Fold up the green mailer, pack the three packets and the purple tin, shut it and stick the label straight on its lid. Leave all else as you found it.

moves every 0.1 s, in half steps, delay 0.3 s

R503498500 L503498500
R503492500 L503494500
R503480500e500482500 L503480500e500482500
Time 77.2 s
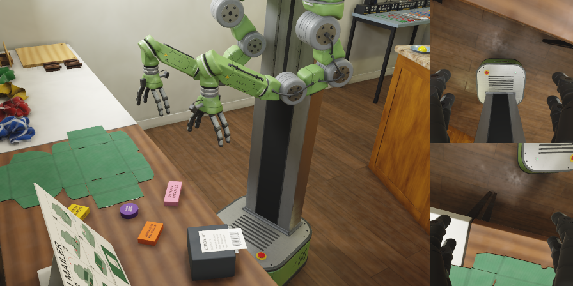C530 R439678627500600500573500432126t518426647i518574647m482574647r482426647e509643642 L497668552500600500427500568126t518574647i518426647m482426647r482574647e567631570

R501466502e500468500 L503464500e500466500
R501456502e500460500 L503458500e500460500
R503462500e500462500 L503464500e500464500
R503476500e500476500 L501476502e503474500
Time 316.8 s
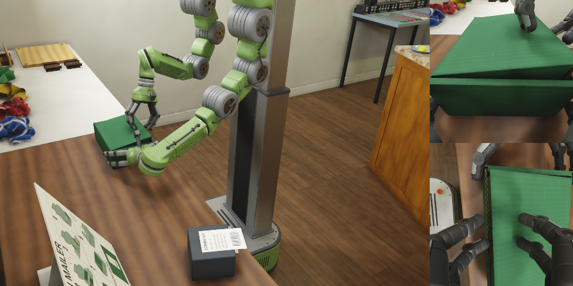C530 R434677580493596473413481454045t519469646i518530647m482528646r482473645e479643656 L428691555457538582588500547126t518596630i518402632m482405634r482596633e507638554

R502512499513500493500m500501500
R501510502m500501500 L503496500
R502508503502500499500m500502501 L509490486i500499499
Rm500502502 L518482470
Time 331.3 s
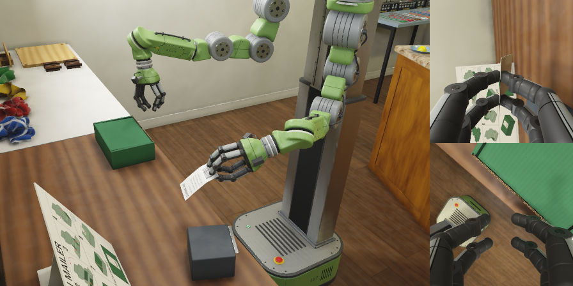C530 R439663595514598485410518539026t519479647i518521647m482521646r482480646e504611630 L498652478410541484539591511000t518504646i518493647m482493646r482504646e596642551

R463498487506536495500 L445484584503494490500
R463498490508536497500e459478485 L446486586501494492500
R463498490508534497500e458482483 L449490586501494494500e491482511
R465498489506534495500e458480486 L452494587502494496500
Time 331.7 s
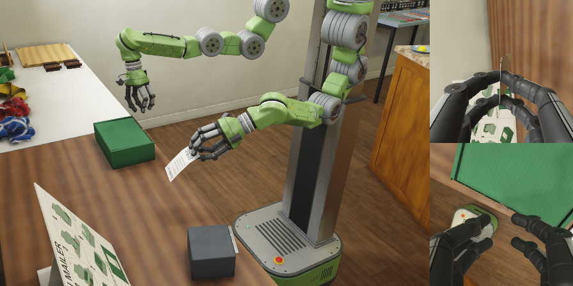C530 R431664593516598487424520562026t519479647i518521647m482521646r482480646e494606626 L485648495415549481546587515000t518504646i518493647m482493646r482504646e595641555

R466496487506532495500 L453500588503494498500
R470500492506528495500 L453504588502494496500
R474496492504522499500 L453502588502494496500
R484498494503518500500 L455506592502494496500
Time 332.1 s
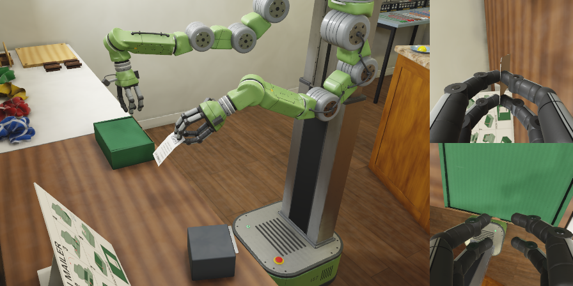C530 R423664591518598489444519580026t519479647i518521647m482521646r482480646e485600623 L474648514418552477549585519000t518504646i518493647m482493646r482504646e593639557

R493498497 L457504590502494496500
L455502589503494498500
R504498502500500500500 L454504590503494498500
L455506589500494497500
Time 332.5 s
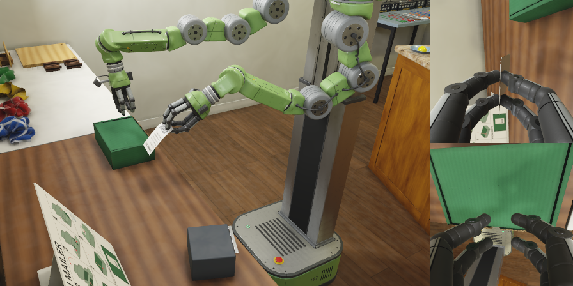C530 R418664589518598489454518587026t519479647i518521647m482521646r482480646e481595621 L464649531420555474550584522000t518504646i518493647m482493646r482504646e588638559

L458504582500494497500
L464504573502496496500
L473502559503496498500m500516491r500486493
L482502543
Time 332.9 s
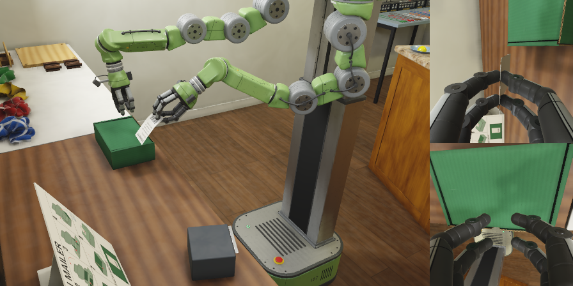C530 R418664589518598489455518587026t519479647i518521647m482521646r482480646e480594621 L453650553424557470551582526000t518504646i518493647m482493646r482504646e575635564

Re503516500 L492498523
hold
hold
hold
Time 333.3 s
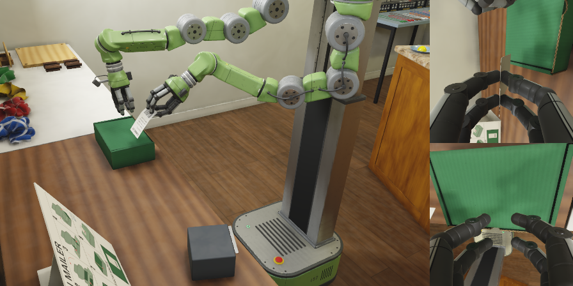C530 R418664589518598489455518587026t519479647i518521647m482521646r482480646e480595621 L448651562425558469552581528000t518504646i518493647m482493646r482504646e569633568

hold
hold
R508498501
R510496503 L503500498
hold
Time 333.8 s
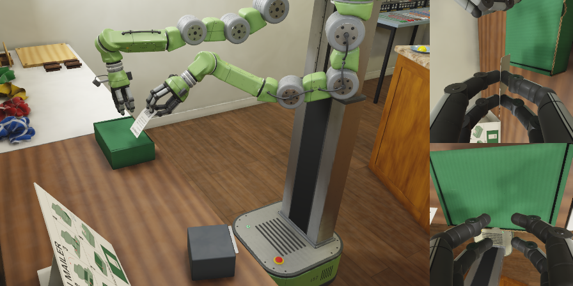C530 R418664589518598489455518587026t519479647i518521647m482521646r482480646e480595621 L448651562425558469552581528000t518504646i518493647m482493646r482504646e569633568

hold
hold
B501497500
B507487500
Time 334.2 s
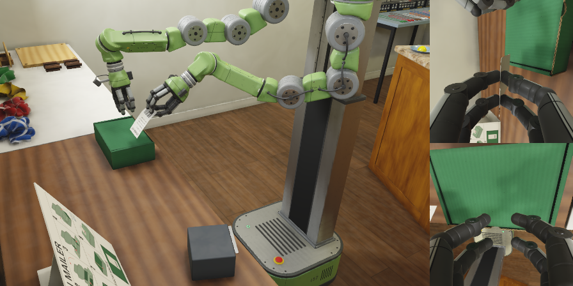C530 R419664590518598489454518587026t519479647i518521647m482521646r482480646e481596622 L448651562425558469552581528000t518504646i518493647m482493646r482504646e569633568

B514474501
B520462501
B524454500
B525452500
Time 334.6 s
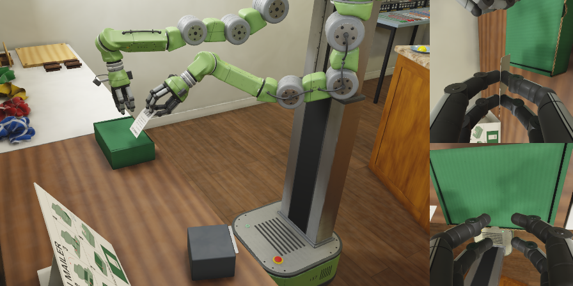C530 R417663591517598490454517587026t519479647i518521647m482521646r482480646e476596625 L446650563424558470551581528000t518504646i518493647m482493646r482504646e564633571

B523457501
B518468501
B510482500
hold
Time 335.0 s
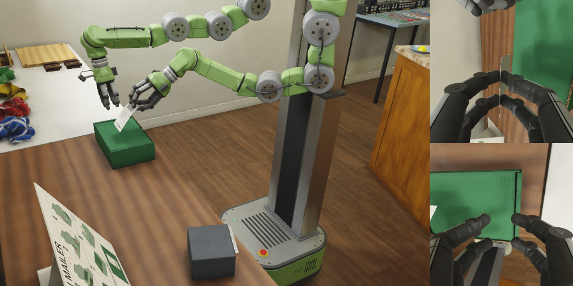C530 R396664604518598489454518587026t519479647i518521647m482521646r482480646e457596637 L425652577425559469552581528000t518504646i518493647m482493646r482504646e545633583

hold
L508496497500500500500
hold
L493504507
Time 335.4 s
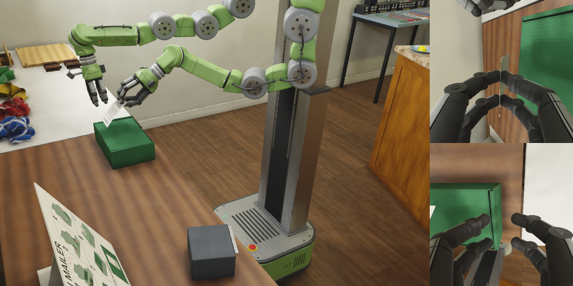C530 R390664607518598489454518587026t519479647i518521647m482521646r482480646e453596640 L420651580425558469552581528000t518504646i518493647m482493646r482504646e542634586

hold
hold
hold
hold
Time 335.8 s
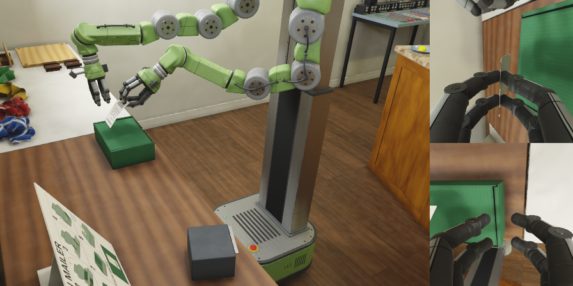C530 R391663607518598489454518587026t519479647i518521647m482521646r482480646e453596640 L420651580425559469552581528000t518504646i518493647m482493646r482504646e541633586

hold
L503510500
L501524502
L502534503
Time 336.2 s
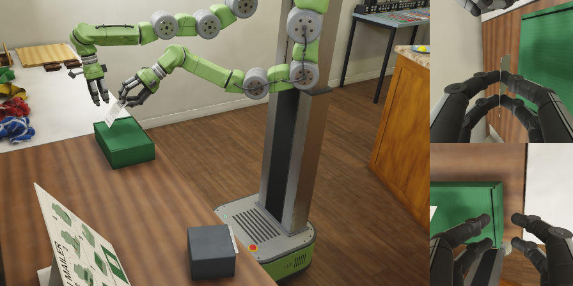C530 R391663607518598489454518587026t519479647i518521647m482521646r482480646e453596640 L420651580425559469552581528000t518504646i518493647m482493646r482504646e541633586

L504538502
L507542503
L508540501
L514540505
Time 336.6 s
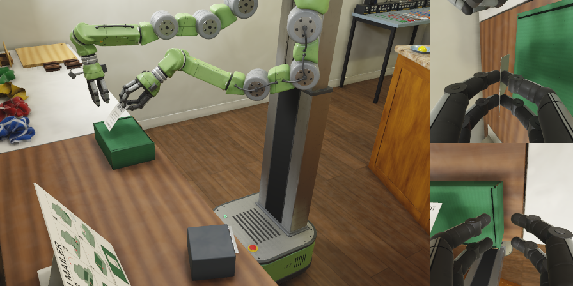C530 R391664608518598489454518587026t519479647i518521647m482521646r482480646e453596640 L420655580425559469552581528000t518504646i518493647m482493646r482504646e542635586

R508498497 L517538507
R518500477502500503500 L520538508502502499500t500489495i500518491r500487494
R532506452506500505500 L520536508503500498500
R546510427510500507500 L516534506504500495500
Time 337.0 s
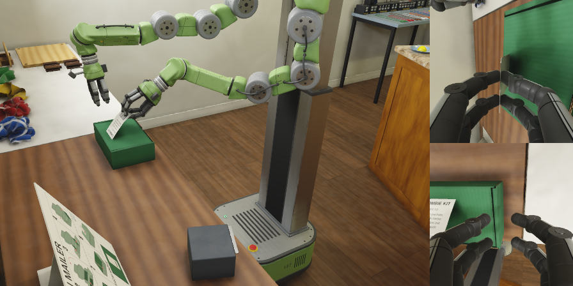C530 R391664607518598489454518587026t519479647i518521647m482521646r482480646e453596640 L422666582425559469552581528000t518504646i518493647m482493646r482504646e545638586

R555510411511498509500 L512532503504500495500
R558512406511498509500 L510524503504500495500
R556514410510500510500 L507518503504500495500
R552524425508500511500 L504510502
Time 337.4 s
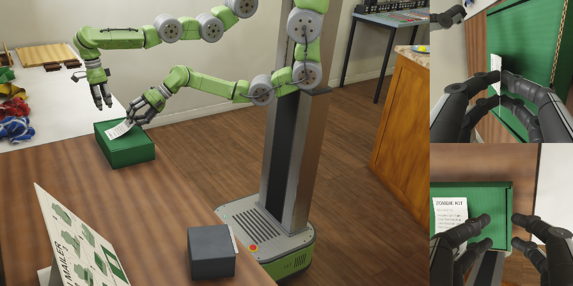C530 R397665596514599495453511588026t519479647i518521647m482521646r482480646e460599631 L425674583427561470554579529000t518504647i518493647m482493646r482504646e547640586

R547536442505500511500
R533544471500500510500
R519546496496500508500
R510540507496500505500
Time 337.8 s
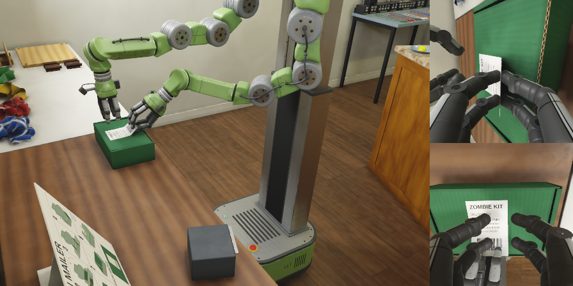C530 R408670578506600502453501588026t519479647i518521647m482521646r482480646e468603621 L426678584428564472556577531000t518504647i518493647m482493646r482504646e547640586

R504528505496500505500
R503522500
R504524502
R504532502m500501501r500499501
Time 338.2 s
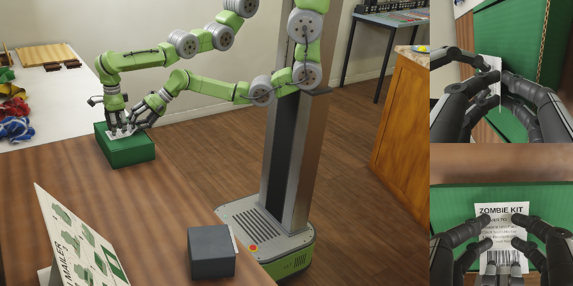C530 R412680576501600501453500588026t519479647i518521647m482521646r482480646e473611623 L426678584428564472556577531000t518504647i518493647m482493646r482504646e547640586

R504540502502500499500r500498501
R505542504 L500494500
Ri500501501r500497502
Rt500498501m500502502 L500494500500500500500
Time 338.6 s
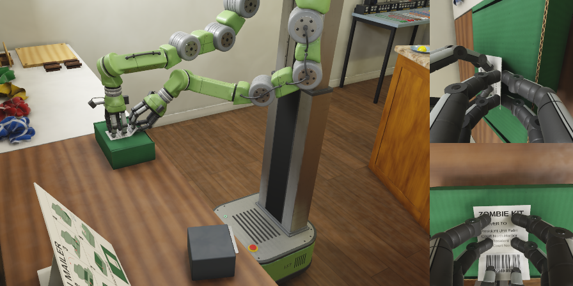C530 R411680575499600499452500588025t518480646i518521646m482520645r482481646e472611623 L426678584429564471556577531000t518505647i518493646m482493645r482505647e546640586

Rt500501500i500498500m500499500r500501500
Rt500504499i500493499m500493499r500506499 Lt500491496i500513494m500512495r500489495
Rt500505499i500491498m500492498r500508498 Lt500497498i500505498m500504498r500496498
Rt501507499i500490498m500490498r500509498 Lt500501500i500499500m500499500r500501500
Lt500501500i500499500m500499500r500501500
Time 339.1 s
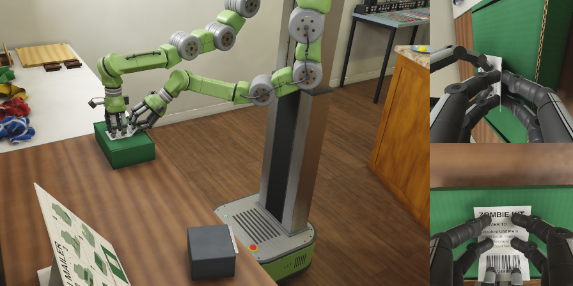C530 R411680575498600499452500588024t518480646i518521645m482520645r482481645e472611623 L426678584429564471556577531000t518505647i518493647m482493645r482505647e546640586

Rt501501501i500498501m500499501r500501501 Lt500501500i500498500m500498500r500502500
Rt500498502i500502502m500503502r500497502 Lt500502500i500497500m500497500r500502500
Rt500497502i500505502m500505502r500495502 Lt500506499i500494500m500494500r500506499
Rt500496502i500506502m500506502r500494502 Lt500510499i500492500m500491501r500509499
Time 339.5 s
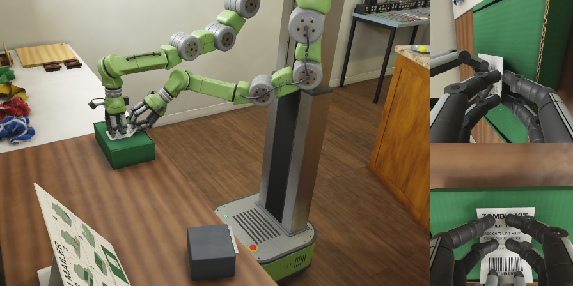C530 R411681574498600498452501588009t518486643i518511643m482511643r482489643e473612623 L426678584429564471556577531000t518507648i518492647m482492646r482507647e546640586

Ri500507503m500507503r500493503 Lt500509498i500495500m500494501r500509498
Rt500495503i500508503m500508503 Lt500505498i500497500m500497501
Rr500493503 L502500503t500502498r500505499
Ri500509503 L509500506i500502500m500501500r500502500
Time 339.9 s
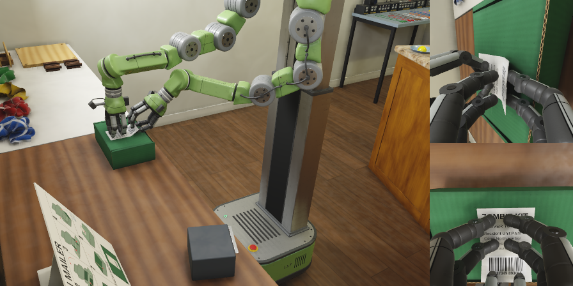C530 R411681574498600498452501588009t518485643i518511643m482511643r482488643e472612623 L426677583428564471556577531015t518517648i518486647m482485646r482514647e546640586

Rr500492503 L513500508t500494498i500508497m500507497r500495498
Rt501495503m500508503 L517500510t500489497i500514495m500513495r500488496
L518498512t500487496i500515494m500515494r500485494
L518494512t500492497i500509496m500509496r500489495
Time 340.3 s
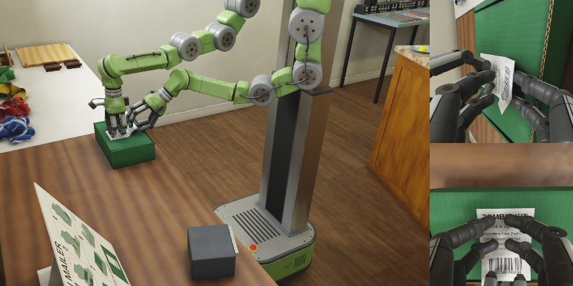C530 R411681574498600498452501588011t517485643i518512643m482512643r482488643e473612623 L426677583428563471556577531019t518520646i518485647m482484647r482516646e546640586

L517490513t500495499i500503500m500504500r500493497
Rm500507503r500494503 L517490513t500498499i500499501m500501501r500496498
Ri500507503 L517490513t500499499i500497502m500499501r500498498
L517490513t500500499i500496502m500497501r500500498
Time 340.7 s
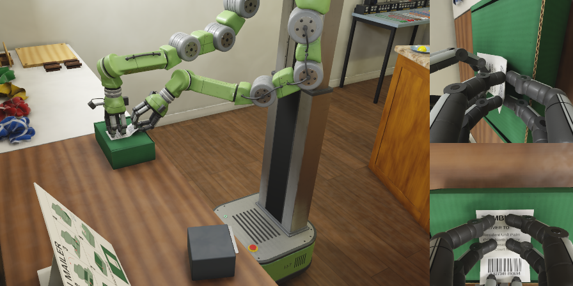C530 R411681574498600498452501588012t518485643i518513643m482513643r482486643e473612623 L428678584429564471556577531000t518512645i518498642m482495643r482509646e548641586

L515492511t500502501i500495502m500496501r500499497
L515494511t500504502i500490503m500492503r500504499
L515494511t500504502i500490502m500492502r500506499
L508500504t500503501r500506501
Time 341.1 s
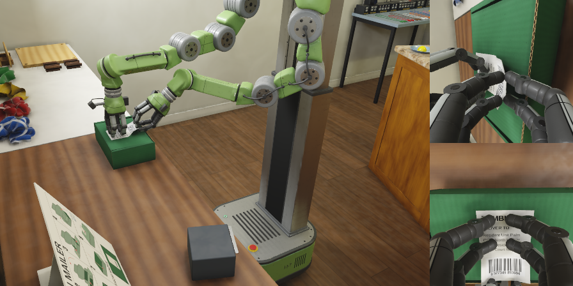C530 R411681575498600498452501588012t518485643i518513643m482513643r482486643e473612623 L430677585428563472556577530001t518511645i518495644m482493644r482511648e550641586

L502502503
L502502503
L504500502m500499500
L505502504
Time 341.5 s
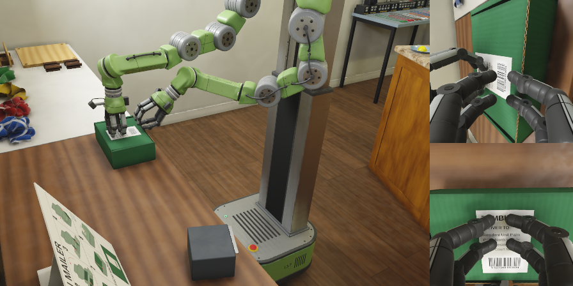C530 R411681575498600498452501588012t518485644i518513644m482514643r482486643e472612623 L433676587428564471556577531015t518515647i518485646m482485647r482516647e552641586

L505502504
L506500505
L508500504
L504500502
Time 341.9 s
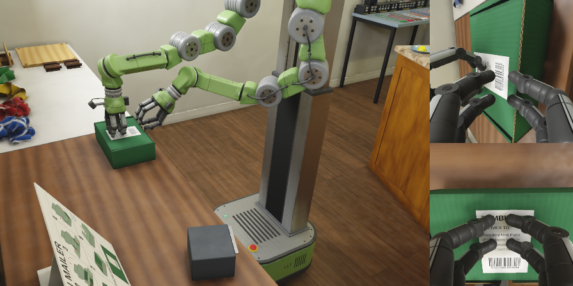C530 R411681575498600498452501588012t518485644i518513644m482514643r482486643e472612623 L434676588428564471556577531016t518516647i518484647m482484647r482516647e553641586

hold
hold
hold
hold
